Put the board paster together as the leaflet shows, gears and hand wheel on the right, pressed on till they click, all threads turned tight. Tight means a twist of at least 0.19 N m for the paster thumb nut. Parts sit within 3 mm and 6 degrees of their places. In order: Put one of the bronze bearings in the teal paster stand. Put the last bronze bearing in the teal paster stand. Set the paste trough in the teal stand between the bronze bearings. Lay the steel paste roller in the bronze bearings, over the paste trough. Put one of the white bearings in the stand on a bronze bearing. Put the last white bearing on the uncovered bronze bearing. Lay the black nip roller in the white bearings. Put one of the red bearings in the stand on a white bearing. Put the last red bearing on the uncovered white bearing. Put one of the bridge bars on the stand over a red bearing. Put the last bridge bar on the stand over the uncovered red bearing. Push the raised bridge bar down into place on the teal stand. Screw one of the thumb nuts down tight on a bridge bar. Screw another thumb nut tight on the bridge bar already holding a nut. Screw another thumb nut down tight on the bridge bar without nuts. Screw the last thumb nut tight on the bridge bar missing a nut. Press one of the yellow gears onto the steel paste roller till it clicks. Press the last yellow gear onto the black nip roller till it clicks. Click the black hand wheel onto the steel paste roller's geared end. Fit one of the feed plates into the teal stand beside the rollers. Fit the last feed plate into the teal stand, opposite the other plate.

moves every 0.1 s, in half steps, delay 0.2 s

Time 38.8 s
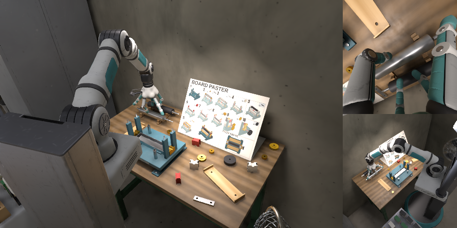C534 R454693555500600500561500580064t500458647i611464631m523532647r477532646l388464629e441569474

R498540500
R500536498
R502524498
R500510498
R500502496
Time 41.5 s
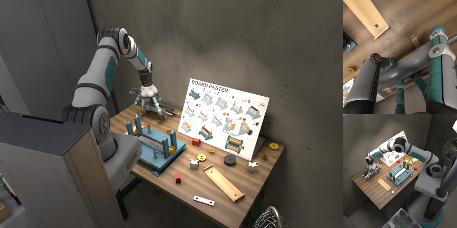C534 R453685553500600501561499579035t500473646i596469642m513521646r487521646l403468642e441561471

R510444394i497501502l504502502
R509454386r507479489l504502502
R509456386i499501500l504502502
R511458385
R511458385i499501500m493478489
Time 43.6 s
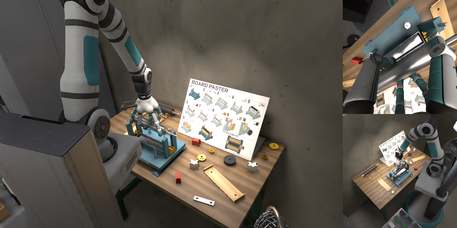C534 R460667478499600501562500579035t500473646i591470644m514520646r486520646l409469644e441519425

R500552498498500498500t500528484m496478489
R502558498
R500562498
R500558496
R500542496t500527484m497478489r503478489
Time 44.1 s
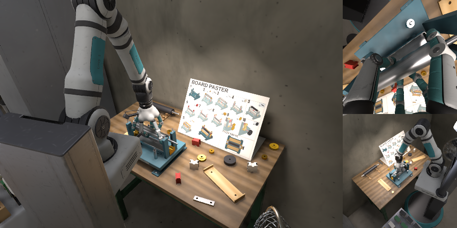C534 R460683479501600499562500579035t500473646i591469644m514520646r486520646l409469644e445527439

R500524498
R500506498
Rt500527485m488481488r512482488
hold
R502498498
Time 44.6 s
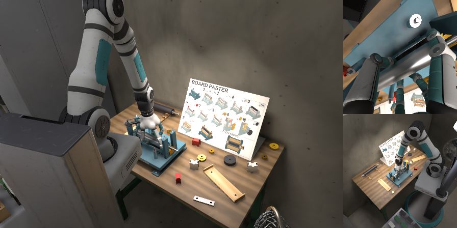C534 R460690478501600499562500579035t500473646i591470644m514520646r486520646l409469644e447532445

Rt500509495i505499497m499498497r500498497l495498497
Rt500488499i508497495m504505499r496505499l492497495
Rt500490498i510497494r495505499l490496493
Rt500489498i503499499m505504499r495504499l497499498
R500502496t500494500i498501501m506507500r494507500l502501501
R500498496t500499502i494502503m506507501r495507501l505503503
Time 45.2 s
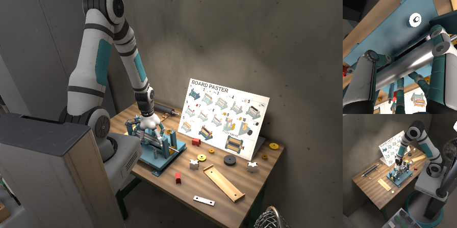C534 R460690479501600499562500579050t500463644i599467639m517525645r483526644l401466639e447532445

R500500498t500502503i497502502m504505502r496504502l503502502
Rm502502502
Ri501500500
Rt500501500
hold
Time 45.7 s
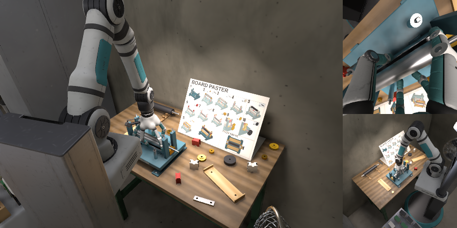C534 R460690478501600499562500579061t500463647i595469642m522532647r477532646l405469641e447532445

hold
R500474498
R500446498
R500416496
R505394494
R516386488500496502500
R533394478500492502500
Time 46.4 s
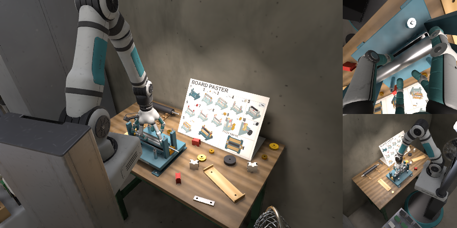C534 R460679479501600499562500579061t500463647i595469642m522532647r477532646l405469641e444525436

R561426459500484500500
R587462442500478500500
R600490433498476502500
R605504432498474500500
R604510434500474500500
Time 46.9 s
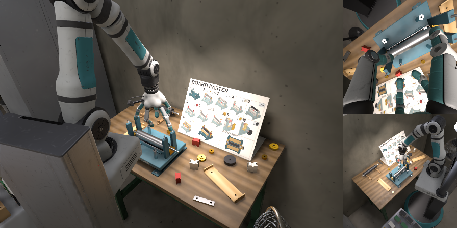C534 R476656468500600500550499586061t500463647i595469642m522532647r477532646l405469641e442516412

R602516433500474500500
R594536434498476498500
R583560443498478498500
R557588462500484500500
R533608480500492498500
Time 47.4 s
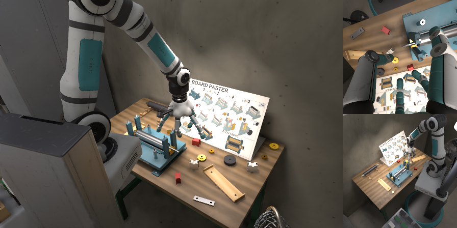C534 R500660452499600500531500595061t500463647i595469642m522532647r477532646l405469641e452518412

R513614489
R502604496
R496576498
R498544498
R498522498
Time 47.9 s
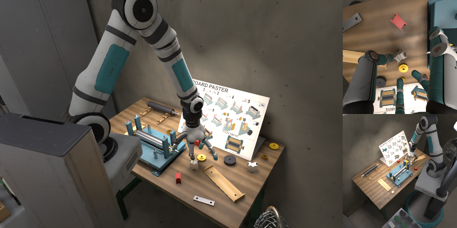C534 R509688447499600500523500597061t500463647i595469642m522532647r477532646l405469641e475532424

R498510498500500500500
hold
hold
hold
hold
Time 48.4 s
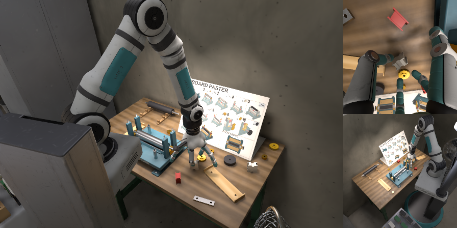C534 R509695447500600500523500597061t500463647i595469642m522532647r477532646l405469641e479537427

hold
R498500500
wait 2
R498498498
hold
R498502498t500502500i517495487m500498500r500499500l482495488
R498518500t500505500m498495500r502496500
R500534500t500505500m495493500r504494500
R500534498t500505500m497496500r506492500
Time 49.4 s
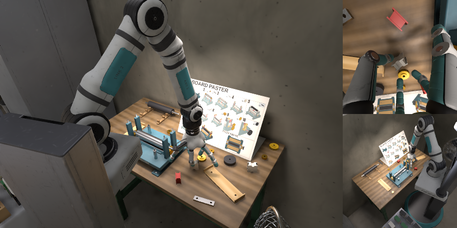C534 R508696447500600500523500597059t500465647i603466636m522531647r477531646l395466636e479537427

R500524498t500504500m497496500r503497500
R498512498t500503500m497496500r503497500
Rt500504498m497496498r502498499
Rt500512494i499500502m493491495r506491496l502500502
Rt500500501i501500500m500499500r500499500l500500499
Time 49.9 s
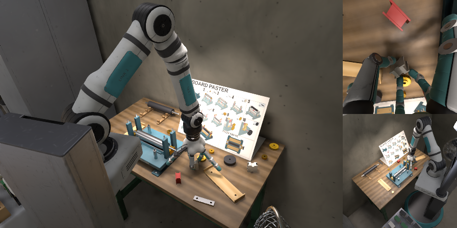C534 R509703447500600500523500597043t500472647i612464629m517524647r483524646l387464630e484543430

Rt500501500i498501502m499498500r501498500l501500501
R500498500500502500500t500496503i499500500m502502503r499502502l499499499
Rt500502501i500500499m499499501r501499501
Rm498498501r501498501
R498500498t500504500m497497500r502497500
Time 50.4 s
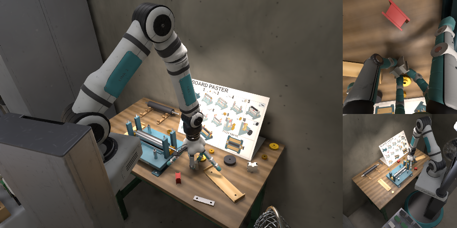C534 R509703447500600500524500597035t500475646i609465633m515521646r485521646l387463629e484543430

Rt500504500m497496500r502497500
R498498498t500504500m497496500r503496500
Rt500504500m497496500
Rt500505500m497496500r503496500
Rt500501500m499499500r500499500
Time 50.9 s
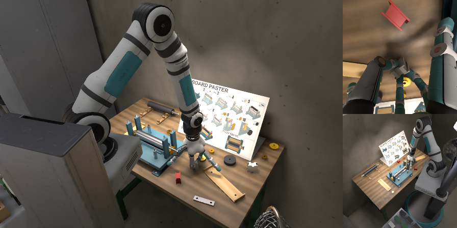C534 R509703447500600500524500597024t500481647i609465633m511516647r488517647l388463629e484543430

R500494498t500504497i503499497m498496497r502497498l501501501
R500474498t500508495i500500499m496493495r504494496l504502503
R498446498t500511494i497501503m495491495r506492495l507503506
R498412498i495501504l506502505
R498386498500498500500i496501503l506502505
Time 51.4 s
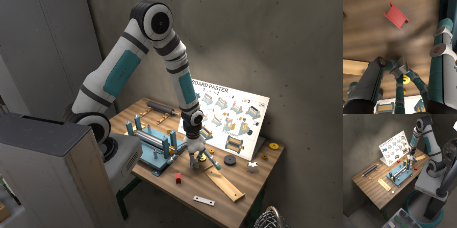C534 R509697447500600500524500597021t500482646i606466635m510515646r489515646l392465633e480538428

R496376500i496501503r504493496l506502505
R491376505500496500500i497501502l506502504
R470386519500486500500i497501502l506502504
R446402536500476502500l505502503
R421436553500464502500i497501502l506502503
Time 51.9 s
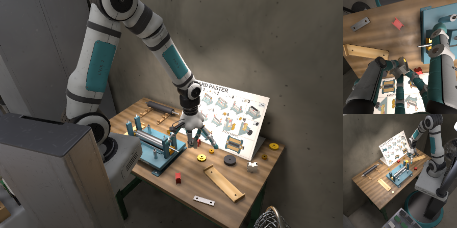C534 R506664449501600500519499598021t500482646i600467640m510515646r489515646l401468640e457520413

R404466565500456500500
R397482571500452500500i497501502r503493496l505502503
R397486571500452502500l505501502
R395486570500452502500
R395486570502452502500
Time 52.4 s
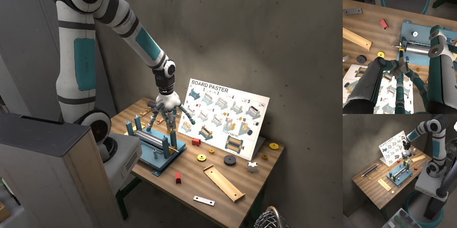C534 R480654466501600500479500598020t500482646i597468642m510515646r489515646l408470644e441515411

R395488570502452502500
R395488570500452502500
R395488570500452502500
R399492569502452502500
R415516559502460502500
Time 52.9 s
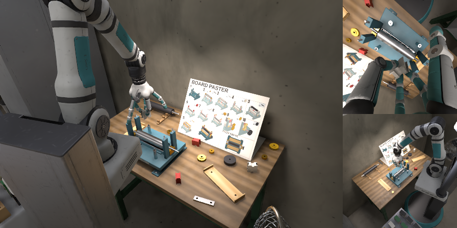C534 R451650486501600499438501578020t500482646i597468642m510515646r489515646l411471645e434516416

R434540545502470502500
R463544524502482502500
R489536507t500511494m497491495r503493497
R500524498
R502512496
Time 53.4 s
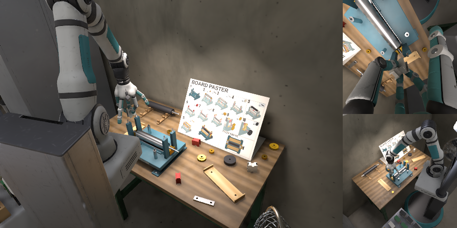C534 R436658496501600500421500562020t500482646i597468642m510514646r489515646l411471645e431520428

hold
R500500498
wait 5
R502498496
hold
hold
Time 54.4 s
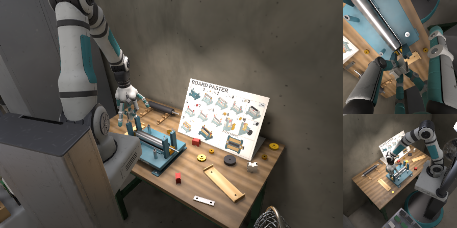C534 R436660496500600500421500562020t500482646i597468642m510514646r489515646l411471645e431520429

hold
R502504496500502500500
R500512496500502498500
R500514496500502498500
R500512496
R502510496
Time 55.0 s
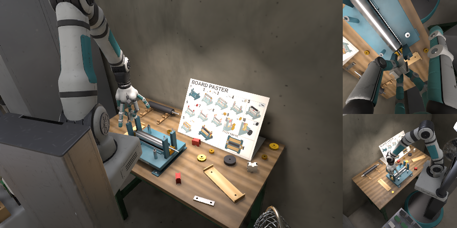C534 R437662496501600500422501563020t500482646i597468642m510514646r489515646l411471645e431521431

R502508498
R502504498
Rm498491496r502493496
hold
R500498496
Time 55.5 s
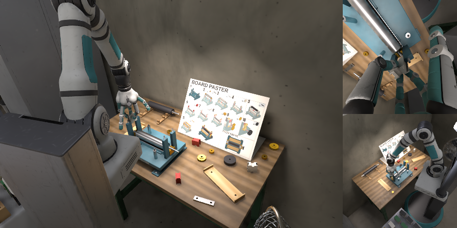C534 R437665496501600500422501563020t500482646i597468642m510514646r489515646l411471645e431522432

R500502496
R500522498
R500546498
R502562500
R502566498
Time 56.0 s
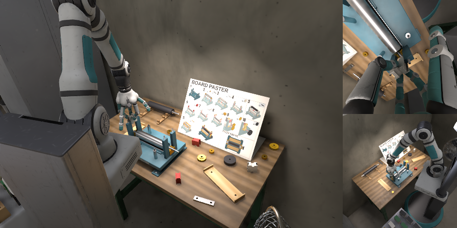C534 R437668495501600500422501563020t500482646i597468642m510514646r489515645l411471645e432524437

R500552496
R500532498
R500514498
hold
hold
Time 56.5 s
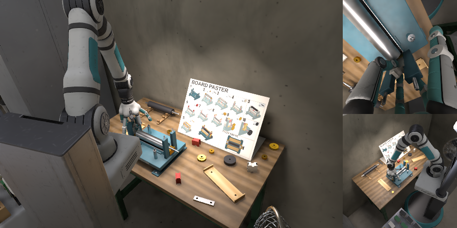C534 R437682496501600500422501563020t500482646i597468642m510514646r489515645l411471645e432530446

Rt500508496m498494497r501495498
R502500496500502500500t500503498m499498499r500498499
Rt500499500m500501500r500501500
R500496496500500500500
R500476496500498500500t500499500m501500500r499501500
R502450498t500499500m501500500
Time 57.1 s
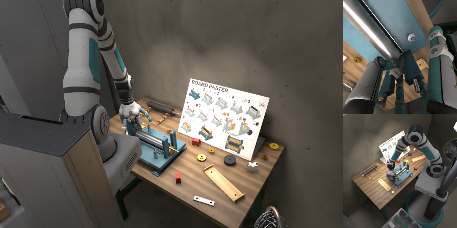C534 R437682496501600500423501563023t500481646i597468642m510515646r489516646l411471645e432530446

R504418496t500497500i501500499m503502500r498502500l498500499
R513400491500504500500t500493500i506498496m505506500r496505500l491497496
R543410479500510500500i510497493m506507500r496506501l487496493
R577436465500516500500i512496491m504505500r497504501l487496492
R600466455500522500500i509497492m501502500l488496491
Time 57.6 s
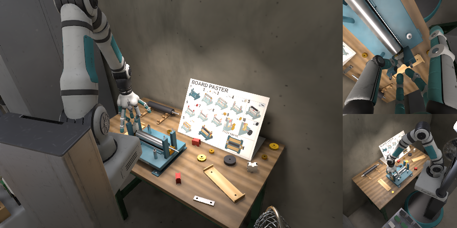C534 R438666495501600501423501564030t500477646i598468641m513518646r487518646l408470644e432522433

R610488452500524500500i507498494l489496491
R612500451498524500500
R610502450498524500500l495499496
R610502450500526500500
R612502451500526498500i501499499
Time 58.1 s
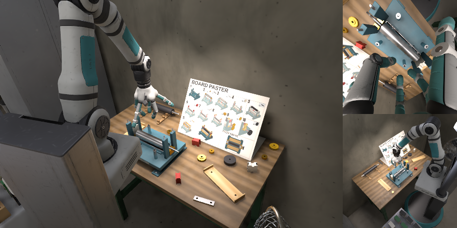C534 R464657484501600500437500578039t500473646i610464632m516522646r484522646l390464631e439518421

R612506451500524498500
R610510450500524500500
R610514450498524500500
R610520450498524498500
R608526450500524498500
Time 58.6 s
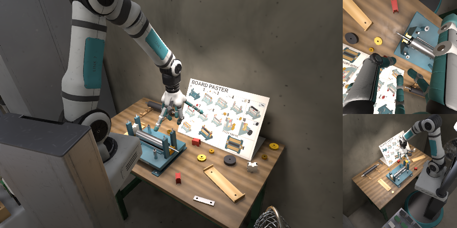C534 R497659470499600501459499591039t500473646i612463630m516522646r484522646l387464629e454520419

R606530452500524498500
R606534452498524498500
R606538454498524498500
R604540454500524498500
R604542454500524498500
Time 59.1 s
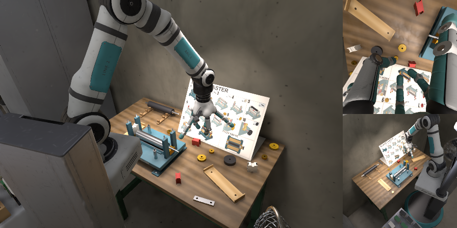C534 R524665458500600500479500598039t500473646i612463630m516522646r484522646l387464629e468527420

R604542454500522498500
R602540453500522500500
R602540453500524500500
R598542455498522498500
R577556465498518498500
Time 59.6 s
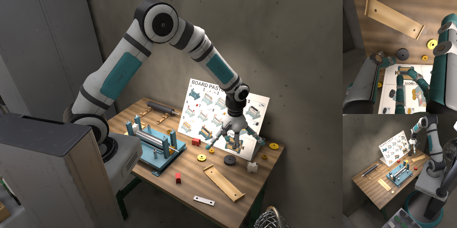C534 R556678444499600500503500600039t500473646i612463630m516522646r484522646l387464629e492545417

R551566476500512498500
R523554489500506498500
R504532496
R496516500
R498508500
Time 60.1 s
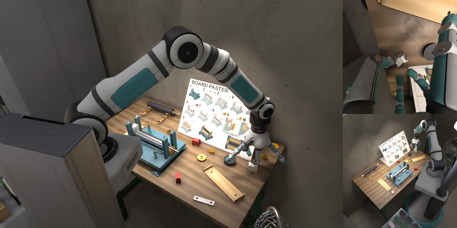C534 R572693437499600500516500599039t500473646i612463630m516522646r484522646l387464629e503559416

R498502500
hold
hold
hold
hold
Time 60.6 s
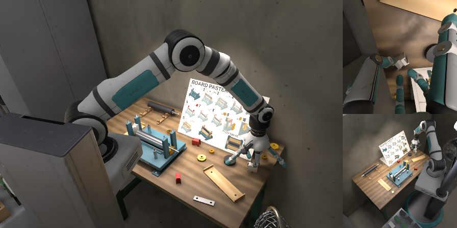C534 R572695437500600500515500599039t500473646i612463630m516522646r484522646l387464629e503560416

R496498500
R494496501
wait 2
R498498498
hold
R496510500
R496530502
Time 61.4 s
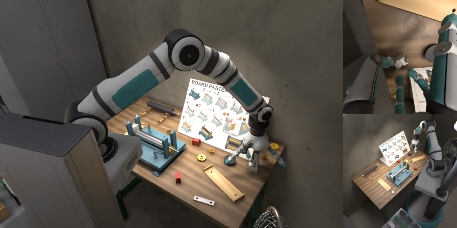C534 R572695438500600500515500599039t500473646i612463630m516522646r484522646l387464629e503560416

R496536502
R496528502
R496516500
R498506498
hold
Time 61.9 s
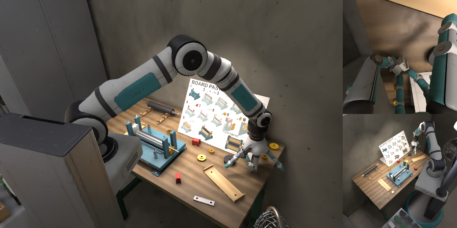C534 R571702438499600500515500599039t500473646i612463630m516522646r484522646l387464629e505564417

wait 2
Rt500503500m499498500r502497500
Rt500505500m498497500r503496500
Rm498497500
Rt500505500m498497500r503496500
Rt500504500m498497500r503496500
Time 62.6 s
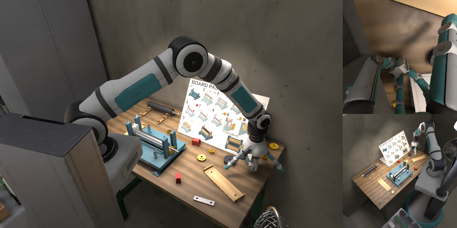C534 R571703438500600500515500599033t500476646i612463630m515521646r486520647l387464629e506565417

Rt500505500m498496500r503496500
Rt500505500m497496500r503496500
Rt500499500m497496500r500499500
Rt500501499m499500500r501498499
R496494500t500506497i500501500m498497498r503495497l501500501
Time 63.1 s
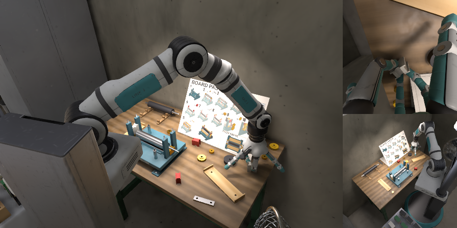C534 R571702438500600500515500599023t500481647i612463630m512517647r489516647l387464629e506565417

R496472500t500511495i497502503m497495497r505493496l506502505
R492448501500498498500t500512494i494502506m496493496r506491495
R463432508500488498500m496493496l506502505
R428428516500476500500i494502505l506502505
R405432523500468500500i493502505m496493496l506502505
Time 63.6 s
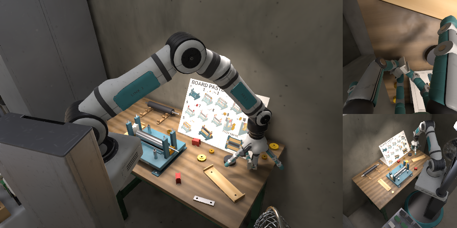C534 R571697438500600500515500599021t500482646i610465632m511516646r490515647l392465633e503560417

R394442526500464502500l506502504
R390446526500464502500r504490495l507502504
R390446526500464500500i501500499l507502504
R390444526500462502500l507502504
R390444526500462502500l507502504
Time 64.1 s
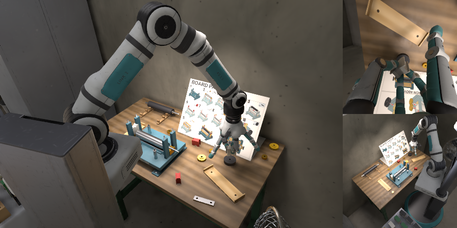C534 R546680445501600500485500599021t500482646i597468642m511515646r490515647l401468640e486539418

R390444526500464502500
R390446526500464502500
R392446526500462502500
R392446526502462502500m497492496l502501501
R392444526502464502500
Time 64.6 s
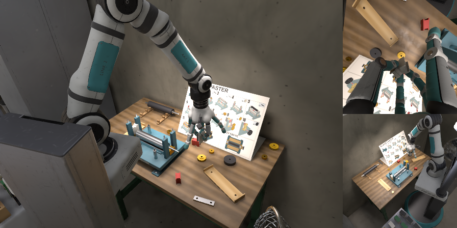C534 R515665452501600500452501588021t500482646i595469643m511515646r490515647l409471645e463523416

R394450526500464502500
R409480524500468502500
R429514518500476502500
R465530510500486502500
R492530503
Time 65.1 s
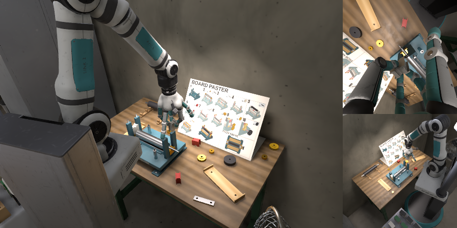C534 R486653459501600500425501566020t500482646i595469643m511515646r490515647l411471645e442515408

R500520500
R502510498
Rm498492496r503490495
R500500498
hold
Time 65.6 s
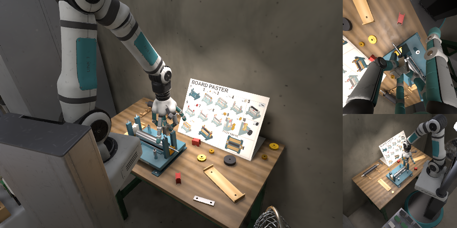C534 R482660460500600500421500561020t500482646i595469643m511515646r490515647l411471645e444516412

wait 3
R502498498
R502500498
R502500498
hold
hold
R500506498500500498500
